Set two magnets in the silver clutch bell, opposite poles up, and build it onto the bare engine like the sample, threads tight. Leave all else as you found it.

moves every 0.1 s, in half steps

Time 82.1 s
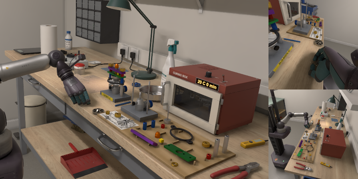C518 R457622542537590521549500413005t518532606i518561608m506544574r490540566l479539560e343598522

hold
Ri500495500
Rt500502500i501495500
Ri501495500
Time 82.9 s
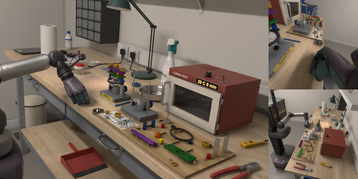C518 R457622542537591520549500413000t518538606i519552608m507544574r490540566l479539560e343598522

Rt500503498i501496497m500500497r500500497l500500497
Rl501500497
Rt500504498i501496498m500500497r500500497
Rm500500497r500500497l501501498
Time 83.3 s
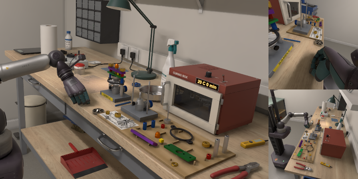C518 R457623542537591520549500413000t518538605i520552607m507544571r490540563l479539557e343599522

Rm500500497l501500498
Rm500500497r500500497l500500498
Rm500500497r500500497l500500498
hold
R500500497m500500497r500501498l500501498
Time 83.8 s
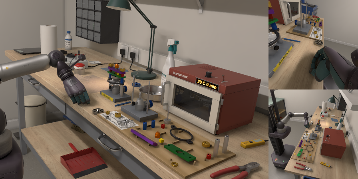C518 R457623542537591520549500413000t518538605i520552607m507544567r490540559l479540554e343599522

R500490497
R501480496
R508468486t500503499m500501498r500501499l500501499e506488503
R513462477497498500500t500502500i500498499m500501500r499502499l500501500e510482504
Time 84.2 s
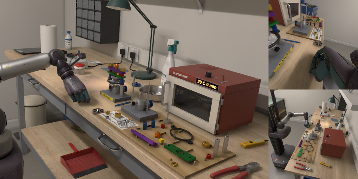C518 R457621542537591520549500413000t518538606i520552608m507544564r490541558l478541552e343597522

R516468474484482502500m500500502r500501501l500500501e507482501
R516478477469462504500m500499503r500500502l501499502
R516486480452446504500m500499503r500499502
R515490481444434505500
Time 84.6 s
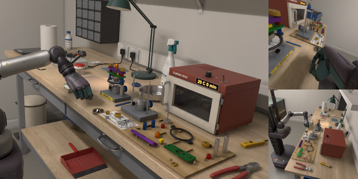C518 R460616538533593513562489422000t518538606i519552608m507544566r490542559l479540554e343594521

R518492478438430505500
R519492477438428505500t500502498i500497498
R519492474435428505500t501503498m500501499r500501500
R519492474435426505500i501496497m500501498r500501499l500501499e484452471
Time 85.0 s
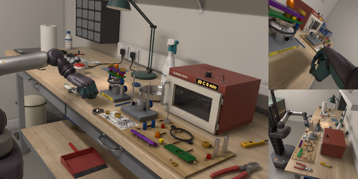C518 R463615534529596493586471459000t518538606i519552608m507544567r490541559l479540554e340588518

R519494471435426505500t501504498m500501497r500501498l500501498
R520496470437426506500
R520496467437428506500t500504498m500500498r500501498
R520496467438428505500l500500499
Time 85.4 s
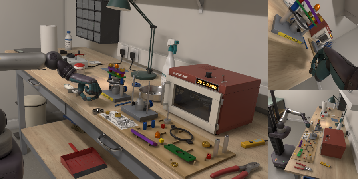C518 R466614528533590472594468508000t518538606i519552608m507545564r490542557l478541552e339577512

R519496465436426503500
R519496465436426503500
R519498465438428505500
R517498467442434506500
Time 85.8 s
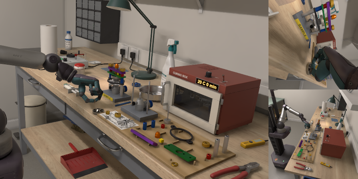C518 R469613523543580459585479548000t518538606i519552608m507545563r490543556l478541551e342559502

R513500474452444504500
R509504481462456503500
R507512487475470501500t500503499i500497499
R505518489t500502499i500498499m500500502r500499501l501500501
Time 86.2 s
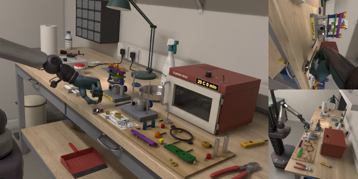C518 R472613519556569454565498576000t518538606i519552608m507545563r490543556l478541551e348546494

R503516491m500500503r500499502l501499502
Rr500499503l501499503
Rm500500502
hold
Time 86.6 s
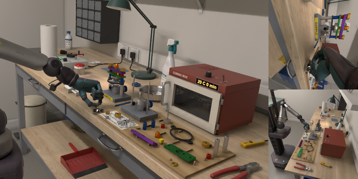C518 R472615519557568454563500578000t518538606i519552608m507544566r490542559l479540554e350545494

hold
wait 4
R500502500496500493500
R499504501491502486500
R496506502487502479500
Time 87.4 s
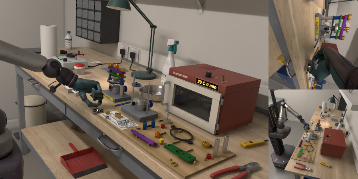C518 R473616519559565452563500577000t518538606i519552608m507544567r490542560l479540554e348548496

R494506503487502479500
R496504502490500485500
hold
hold
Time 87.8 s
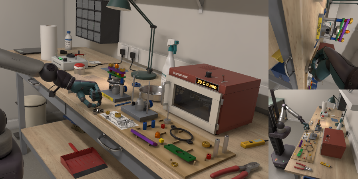C518 R472616519564556448564499577000t518538606i519552608m507544567r490542560l479540554e342558501

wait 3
Rm500499501r500500501
hold
hold
R501500499498500496500
R501502499496500493500
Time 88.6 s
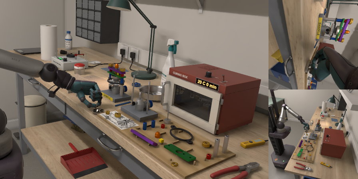C518 R472616519565556448564498577000t518538606i519552608m507543568r490542560l479540554e341558502

R501502499491500489500
R500502497490500488500
R499502499485500483500
R497502500484500479500
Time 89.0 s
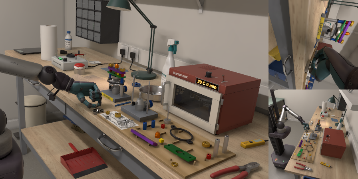C518 R472616519568548445563498577000t518538606i519552608m507543568r490542560l479540554e338566505

R497502500482500478500
R497502500482500478500
R497502500484500482500
R499502501487500485500
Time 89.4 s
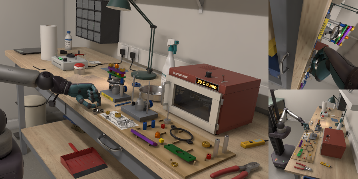C518 R472616519573535441563498577000t518538606i519552608m507543568r490542560l479540554e333580508

R500500500
hold
hold
hold
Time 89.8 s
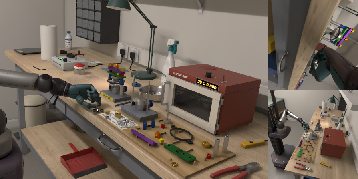C518 R472616519574529440563499578000t518538606i519552608m507543568r490542560l479540554e332585509

hold
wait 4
R500500497
hold
hold
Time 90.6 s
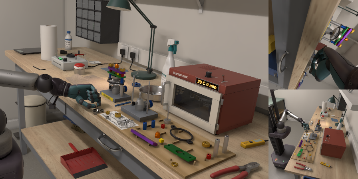C518 R472616519574529440563499578000t518538606i519552608m507543568r490542560l479540554e332585509

hold
hold
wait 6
R501500499504500504500
R501500499507500507500
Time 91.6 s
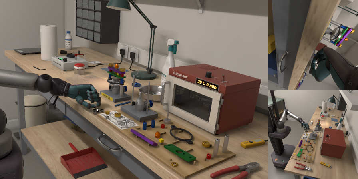C518 R472616519574530440563499578000t518538606i519552608m507543568r490542560l479540554e332585509

R503498497509500511500
R501498496509500511500
R503498494507500510500
R503498494507500510500
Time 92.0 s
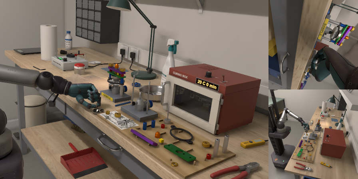C518 R472616519572537442563499577000t518538606i519552608m507543568r490542560l479540554e334578508

R503498494
R503498494506500505500
R503500494
R504500496
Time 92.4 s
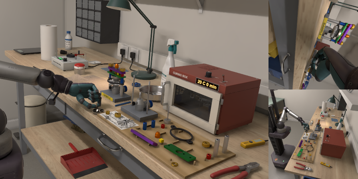C518 R472616519571541443563498577000t518538606i519552608m507543568r490542560l479540554e335573507

R505500494501500501500
R504498493
R503496494503500503500
R503494494504500504500
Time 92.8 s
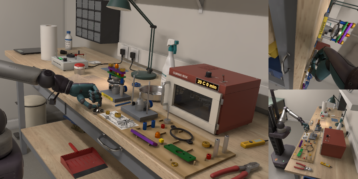C518 R473616518571542443563498577000t518538606i519552608m507543568r490542560l479540554e336572507

R503490497506500508500
R504486498510500512500
R507482504519500523500
R507482507525500532500
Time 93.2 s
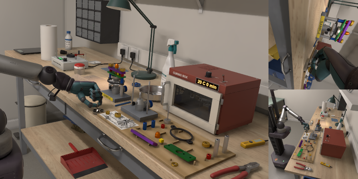C518 R473615518568549445563498577000t518538606i519552608m507543568r490542560l479540554e340563504

R509482508529500536500
R507486507528500534500
R506490505521500525500
hold
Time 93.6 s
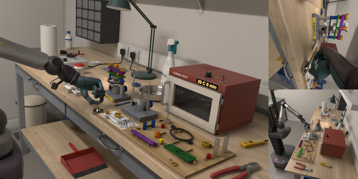C518 R474613520557568454564499577000t518538606i519552608m507543568r490542560l479540554e351545495

R500496500506500505500
hold
R500498497
hold
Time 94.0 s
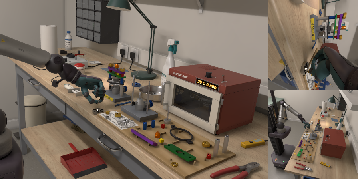C518 R474613521555571456564498577000t518538606i519552608m507543568r490542560l479540554e352543493

hold
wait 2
R496500502500492508500
R490500507502484518500
R485500516502472530500
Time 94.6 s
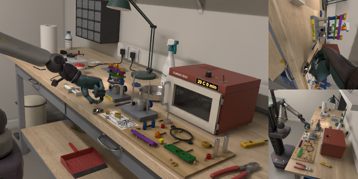C518 R473613521554573458561501579000t518538606i519552608m507543568r490542560l479540554e355539490

R481500520504464539500
R480502525503458544500
R478502523504458545500
R479500522504460542500e630450397
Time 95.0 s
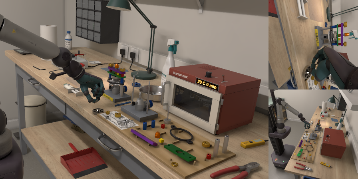C518 R470614525544584468542512590000t518538606i519552608m507543568r490542560l479540554e374525471

R481498520504462539500e604470430
R482496522504462542500e574486474
R481498523504460545500e553498511
R480498528506456547500t500501500i501497498
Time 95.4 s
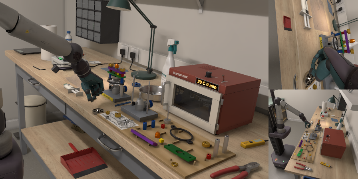C518 R466615529529593477520518596000t518538606i519552608m507543568r490542560l479540554e388521464

R478500529507450551500t500502500r499500499
R478502532507446556500t500503499m500501499l500500499
R478504535508440562500i500496497m500501498r500500498
R480506533508436568500t500504498m500501498r500501498l500501498
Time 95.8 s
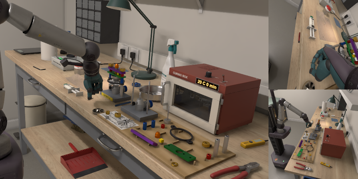C518 R461615534506599484487517598000t518537606i519552608m507544567r490542559l479540554e395524477

R481508532508436570500m500500497r500501498
R481512529506446561500m500500497r500501498l500501498
R478516529506460547500i501495497
R479522522504476528500
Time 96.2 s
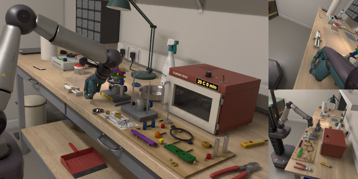C518 R457617540478596485454503589000t518538606i519552608m507544563r490543557l478542551e410533493

R485528513t500503498i501496497r500500499
R493532504t500502499i501497498m500500501r500500501l501500501
R497530500t500501500i500498499
R499520499i500499500r500500501l500500501
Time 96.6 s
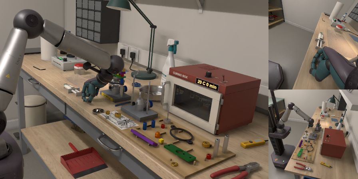C518 R455621542473595484449500586000t518537606i519552608m507544564r490543557l479541552e414536497

Rt500499500i500501500m500500499r500500499l500500499
Rt500497500i500503500
Rt500494500i499506500l500500499
Rt500488502i498513500m500499505r500499504l500500503
